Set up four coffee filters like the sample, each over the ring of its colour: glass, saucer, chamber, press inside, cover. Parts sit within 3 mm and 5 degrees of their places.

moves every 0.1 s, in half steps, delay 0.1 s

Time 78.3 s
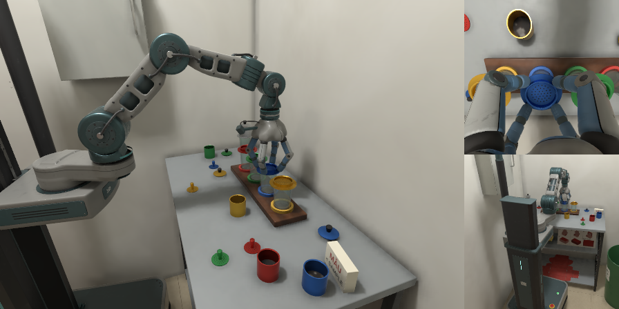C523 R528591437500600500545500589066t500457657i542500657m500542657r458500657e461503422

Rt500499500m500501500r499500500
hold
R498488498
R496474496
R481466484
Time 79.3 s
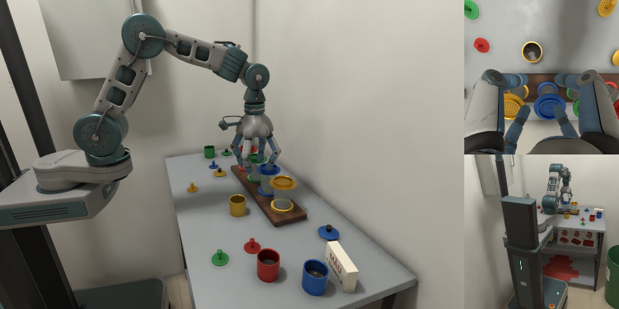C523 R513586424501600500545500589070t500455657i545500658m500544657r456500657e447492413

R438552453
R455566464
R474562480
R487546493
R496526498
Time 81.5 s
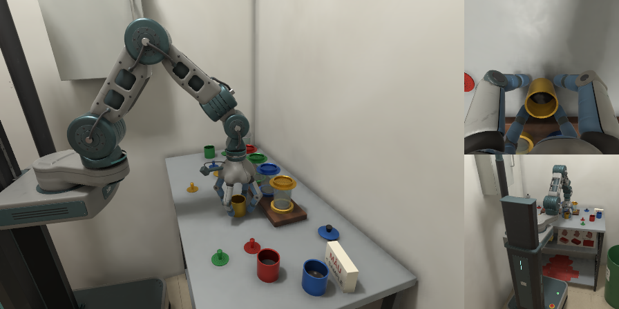C523 R502614416500600500545500589064t500459658i542500658m500542658r459500658e453496410

Rt500506500i495500500m500495500r505500500
Rt500506500i495500500m500495500r505500500
Rt500506500i495500500m500495500r505500500
Rt500506500i495500500m500495500r505500500
Rt500501500i495500500m500499500r505500500
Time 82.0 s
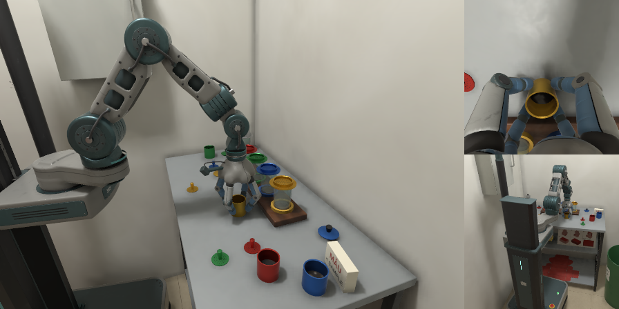C523 R502614416500600500545500589049t500467658i533500658m500535658r466500658e453496410

Rt500503499i497500499m500497499r503500499
Rt500507497i492500497m500490497r509500497
Rt500511496i486500495m500485495r514500495
R500498500t500511496i484500494m500483494r516500494
R500496500
R500488500
R500478500
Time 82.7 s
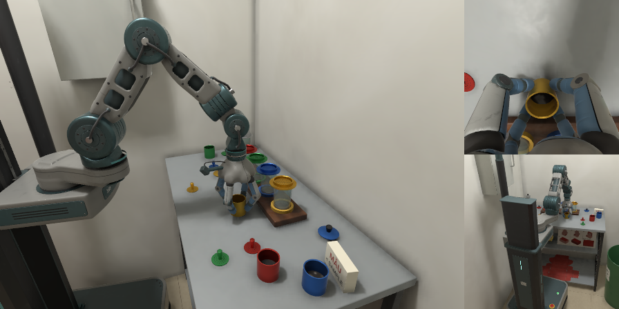C523 R502614416500600500545500589046t500469657i532500657m500534658r467500657e452496410

R502456500
R506428500
R514408499
R526402498
R542408497
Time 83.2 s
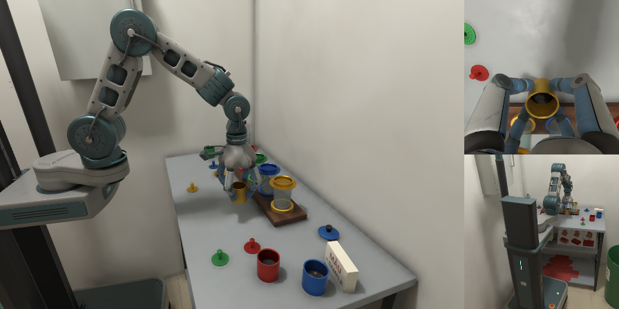C523 R504597416501600500545500589046t500469657i532500657m500534658r467500657e444490409

R560418495
R576434496
R590452494
R596472492
R598492492
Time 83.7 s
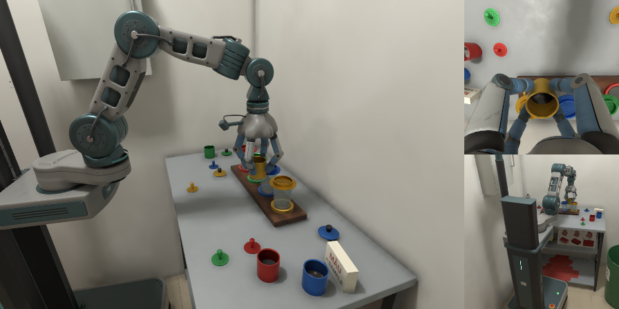C523 R522579415500600500545500589046t500469657i532500657m500534658r467500657e455497410

R580510493
R548526496
R520526498
hold
hold
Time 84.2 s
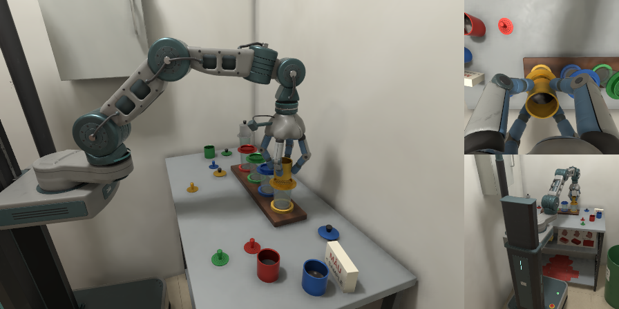C523 R536582413499600500545500589046t500469657i532500657m500534658r467500657e465506411

hold
hold
R502502498
R502506498
R500510498
R500510498
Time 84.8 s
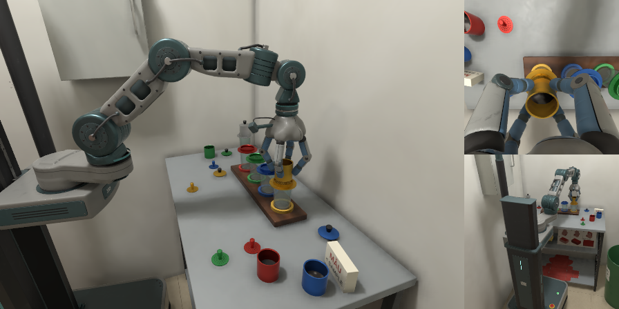C523 R536583413500600500545500589046t500469657i532500657m500534658r467500657e465507411

R500510500
R500512500
R500512500
R500510500
R500510500
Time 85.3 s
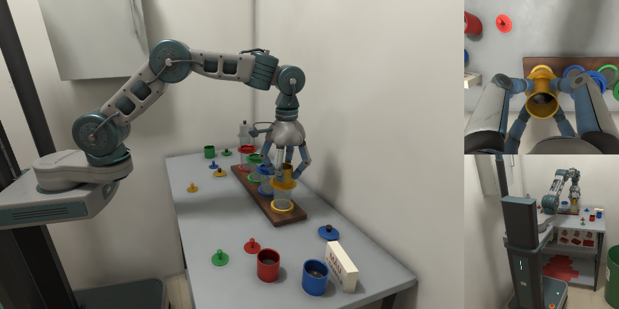C523 R536586413500600500545500589046t500469657i532500657m500534658r467500657e465507411

hold
R500500500
hold
hold
hold
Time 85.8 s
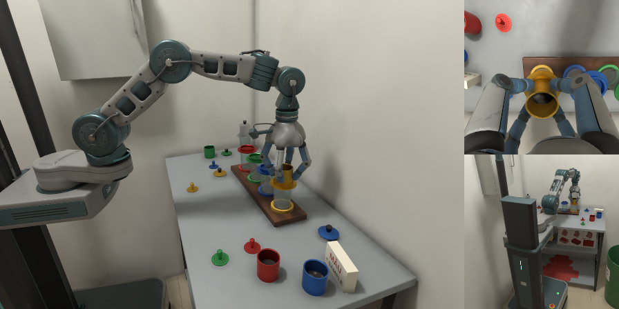C523 R536586413500600500545500589047t500468658i533500658m500534658r467500658e466507411

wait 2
Rt500506498i491500497m500490497r509500497
Rt500501500i498500500m500498500r502500500
R498500500t500498500i502500500m500502500r498500500
Rt500496500i504500500m500504500r496500500
Rt500492499i508500499m500508499r492500499
Rt500488500i511500500m500511500r489500500
Rt500491500i508500500m500507500r492500500
Rm500503500r496500500
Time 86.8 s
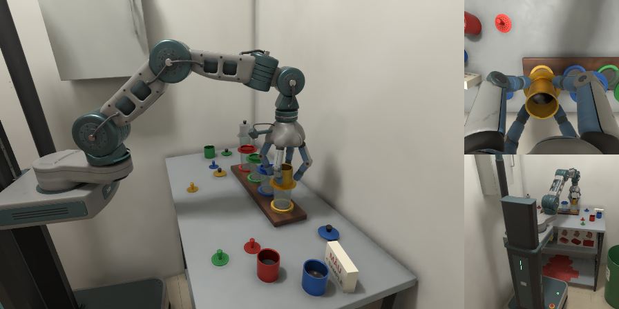C523 R536586413500600500545500589069t500456657i543500657m500544658r456500658e465507411

Rt500499500
hold
R500494500
R500478500
R502456496500504498500
R501432486502506496500
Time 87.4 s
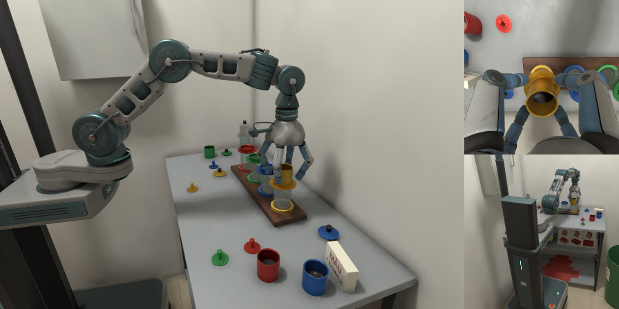C523 R536583413500600500545500589070t500455657i544500657m500545658r455500657e465506411

R501430466501508494500
R504460431501508494500
R506496407501510494500
R509524397501510494500
R508536401501510494500
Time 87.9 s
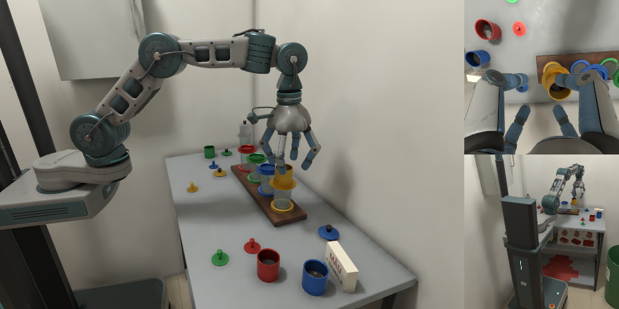C523 R538574397506600501552496585070t500455657i544500657m500545658r455500657e462504401

R506544403501510494500
R506546403501510494500
R506546403499510492500
R508546405499510492500
R506546405501510492500
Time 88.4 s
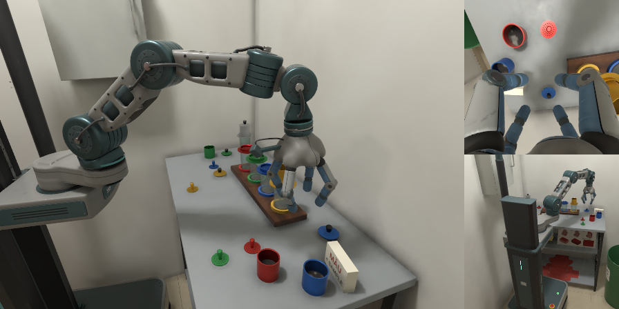C523 R540585372511599501559492580070t500455657i544500657m500545658r455500657e463510387

R506546405501510492500
R506546407501510494500
R506544423500508494500
R506540449
R502528476500502496500
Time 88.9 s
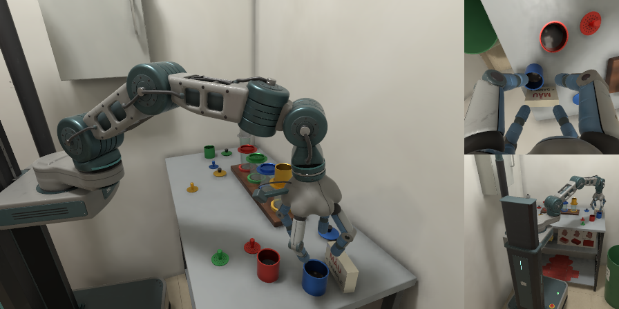C523 R541598349517599501565488575070t500455657i544500657m500545658r455500657e465520375

R501514492
hold
hold
hold
R500512502
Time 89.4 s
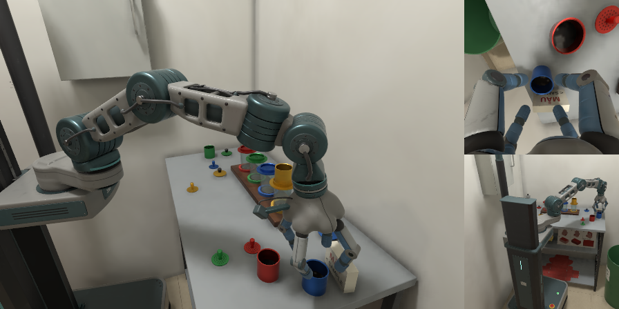C523 R542600347518598501565488575070t500455657i544500657m500545658r455500657e465521374

R500526502
R500544502
R500554500
R500548500
R500534500
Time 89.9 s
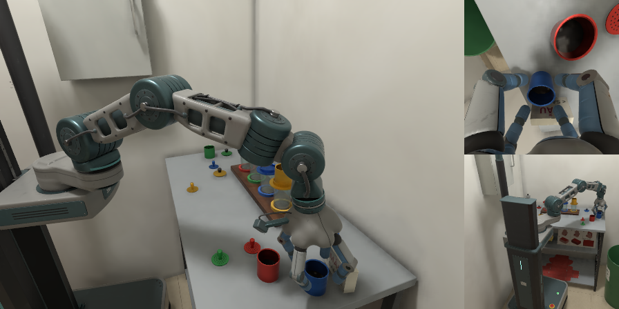C523 R542612347518598501565488575070t500455657i544500657m500545658r455500657e467525373

R500518500
hold
hold
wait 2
Rt500505500i495500500m500495500r505500500
hold
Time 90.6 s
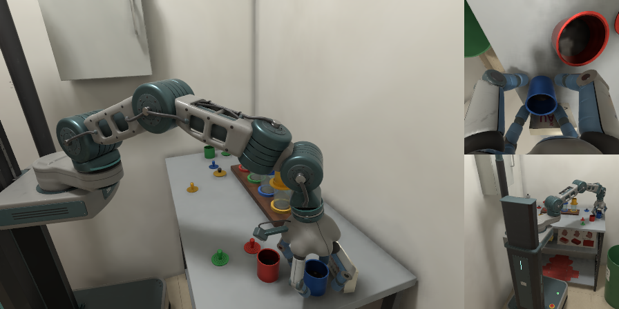C523 R542613347518598501565488575070t500455657i544500657m500544658r456500657e467526373

Rt500505500i495500500m500495500r505500500
Rt500505500i495500500m500495500r505500500
Rt500505500i495500500m500495500r505500500
Rt500505500i495500500m500495500r505500500
Rt500505500i495500500m500495500r505500500
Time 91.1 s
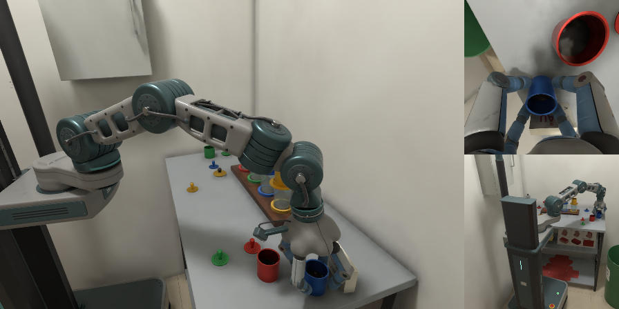C523 R542613347518598501565488575053t500464657i536500657m500536658r463500657e467526373

Rt500505500i495500500m500495500r505500500
Rt500499500i498500500m500499500r501500500
R500498500t500504499i494500498m500494498r506500498
R500494500t500508497i488500496m500488496r512500496
R500480500t500511496i484500494m500484494r516500494
R500464504m500484494
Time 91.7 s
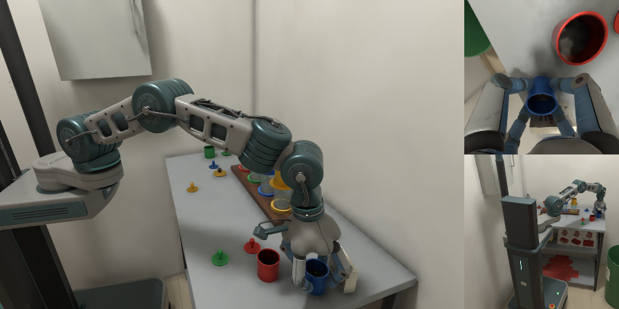C523 R542612347518598501565488575047t500468657i533500657m500533658r467500657e467525373

R497438512
R496416524
R494406543
R491410559
R490420573
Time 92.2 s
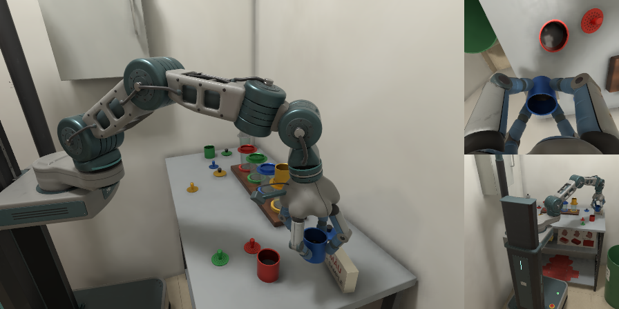C523 R541591356518598501565487575046t500468657i533500657m500533657r467500657e462512379

R487430583500500502500
R487438589
R486444594
R484450598
R484456600
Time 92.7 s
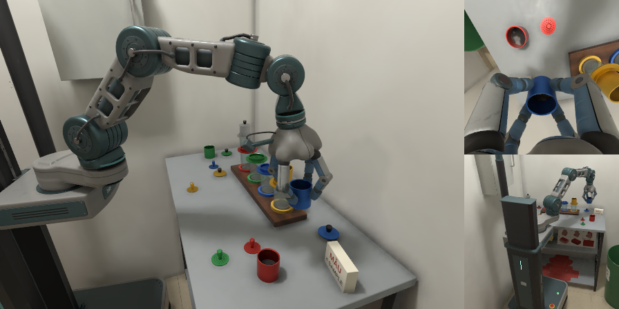C523 R537575379518598500565488575046t500468657i533500657m500533657r467500657e456499394

R486462601
R486464601
R485468604
R485474606
R485482608
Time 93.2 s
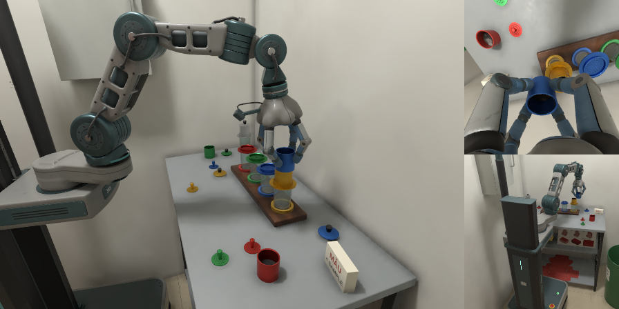C523 R533566406518598500565488575046t500468657i533500657m500533657r467500657e450493408

R485490608
R485506606e492496543
R484526600
R489552579
R491570559
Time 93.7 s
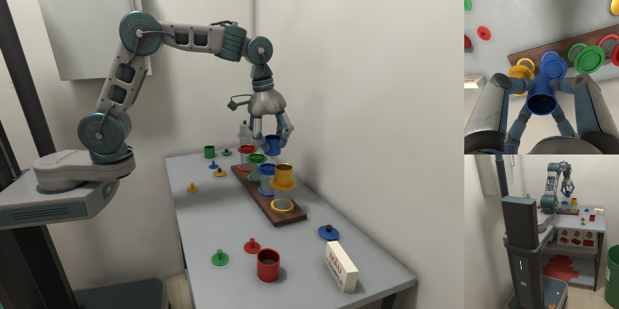C523 R529571432518598500565488575046t500468657i533500657m500533657r467500657e448492420

R495566533
R497548510
R498524502
hold
R500500500
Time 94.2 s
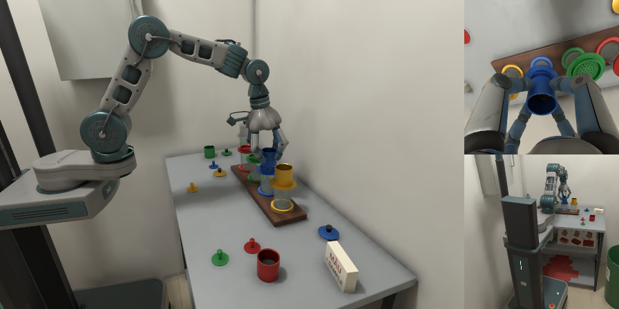C523 R528581437518598501565488575046t500468657i533500657m500533657r467500657e450493422

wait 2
R500502498502500502500
R500506498
R500508498502500502500
R500510498
R500510498
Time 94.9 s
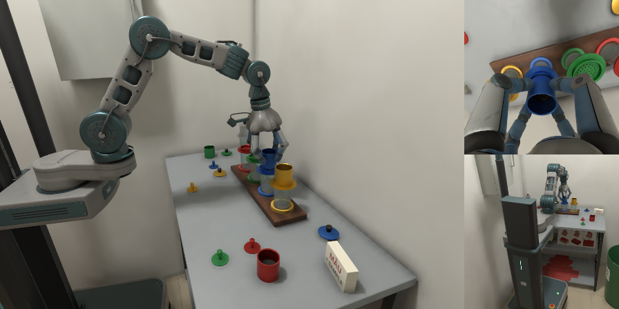C523 R528583437516599502565488575046t500468657i533500657m500533657r467500657e451494422

R500512500
R500512500
R500512500
R500510500
R500500500
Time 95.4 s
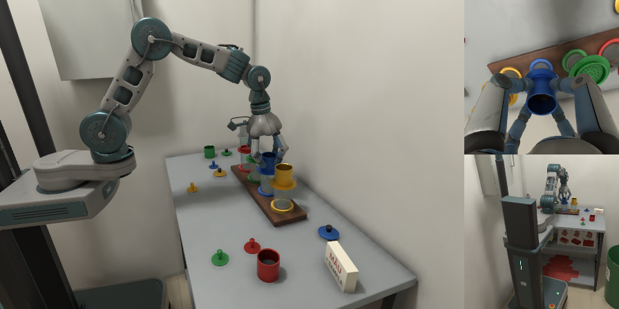C523 R528586436516599502565488575046t500468657i533500657m500533657r467500657e452495422

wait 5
Rt500508497m500485494r514500495
Rt500504499i493500498m500493498r507500498
Rt500499500i501500500m500501500r499500500
Rt500498500i502500500m500503500r498500500
Rt500496500i504500500m500504500r496500500
Rt500489500i511500500m500510500r490500500
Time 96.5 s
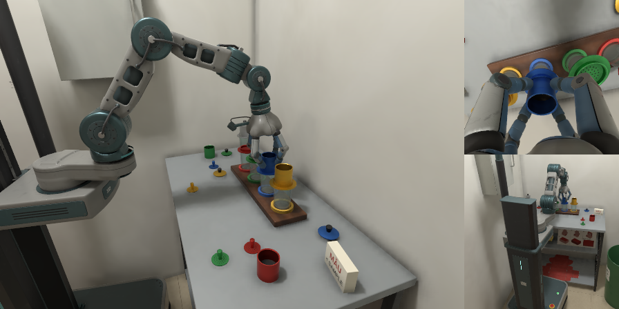C523 R528585436516599502565488575051t500466657i535500658m500535658r465500657e452495422

hold
Ri507500500
Rt500498500
hold
hold
R500488500500502502500
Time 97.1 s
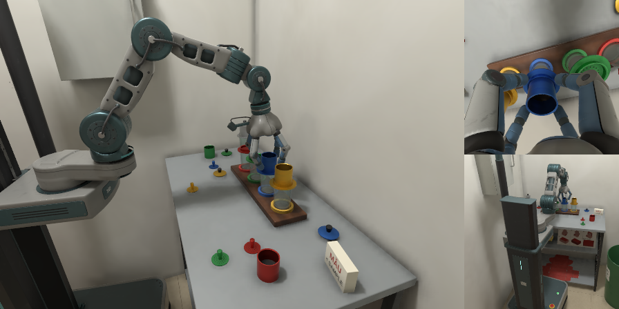C523 R528586436516599502565488575071t500455657i545500658m500545658r456500658e452495422

R500470500
R499448488500504502500
R495430468500504502500
R493440436500506504500
R488472407500508506500
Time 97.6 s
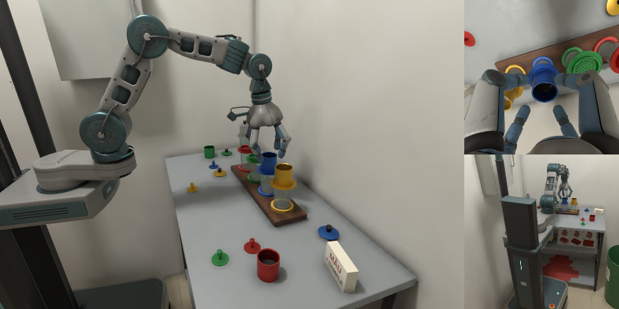C523 R528574432515599502568489573071t500455657i545500658m500545658r456500657e449492418

R487498389499510506500
R486504385499510506500
R485506387501508506500
R485510387501508506500
R485514387501510506500
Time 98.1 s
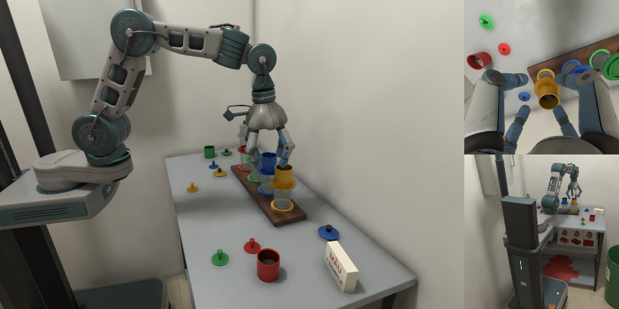C523 R524573403510600501574492567071t500455657i545500658m500545658r456500657e448492405

R487516389501510506500
R487524389501508506500
R487532391499508506500
R487542395499510506500
R488554403498510504500
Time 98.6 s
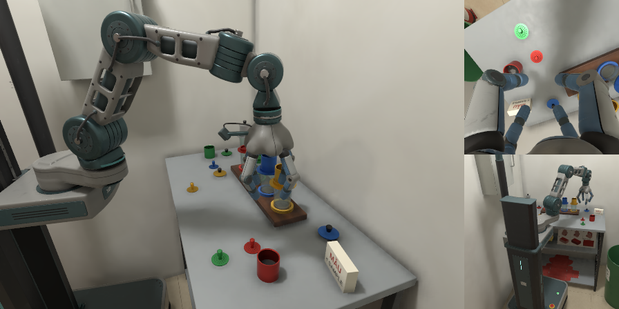C523 R520579374504600500579497561071t500455657i545500658m500545658r456500657e451497390

R489570417500508504500
R491582437500508504500
R495578458
R498562480498504502500
R499536494
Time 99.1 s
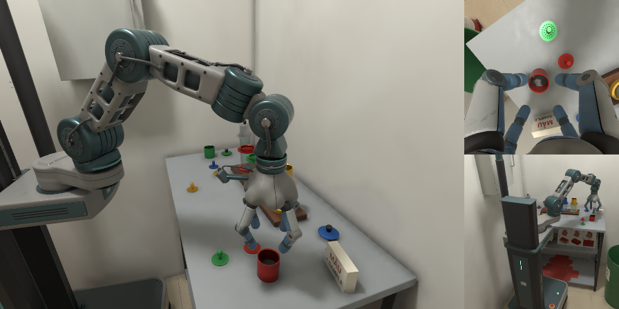C523 R518598356500600501583500555071t500455657i545500658m500545658r455500657e457505381

R500514502
hold
hold
hold
R502512500i498500500m500499500r501500500
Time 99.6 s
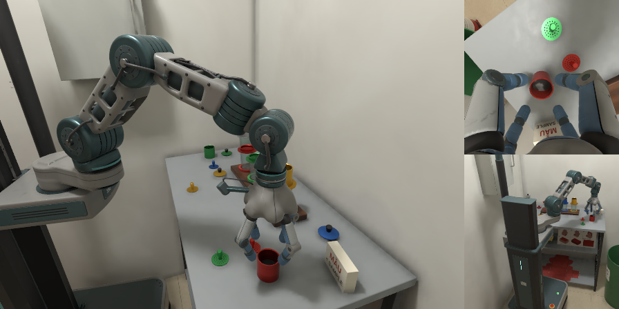C523 R518601356500600500584500555071t500455657i545500658m500545658r455500657e457506381

R500526500t500504500i493500499m500493499r506500499
R500544500t500502500i498500500m500498500r502500500
R500554500t500504500i494500499m500494499r506500499
R500548500t500499500i502500500m500501500r499500500
R500534500t500499500
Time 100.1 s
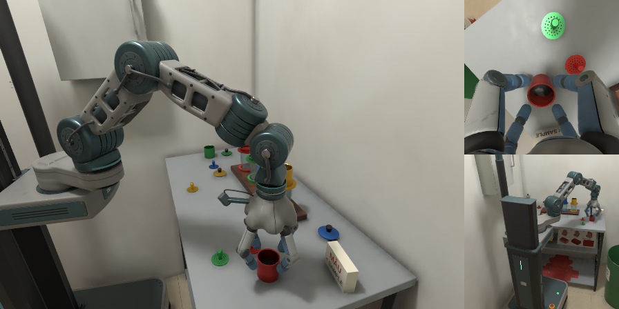C523 R518611356499600500584500555063t500459657i540500657m500540657r460500657e461510380

R500518500
hold
hold
hold
Rt500505500i495500500m500496500r504500500
hold
